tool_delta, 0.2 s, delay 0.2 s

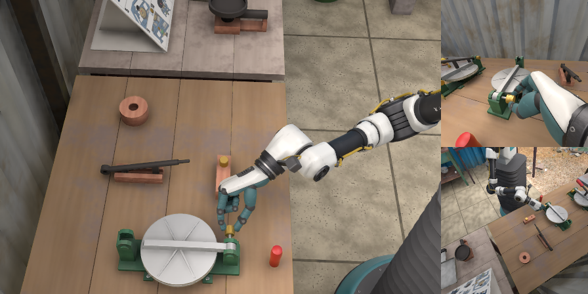R 39 1077 548, -16 69 -71, -98 -21 1, 5, tips 13 34 123, 15 63 126, 7 45 63, -10 43 56, -22 42 51. Base. Camera 1148, 1 82 58, 100 -1 0

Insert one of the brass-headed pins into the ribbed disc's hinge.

R513498511500501500495t508540478i510457474m500500500r500500499l500500500 B500500500
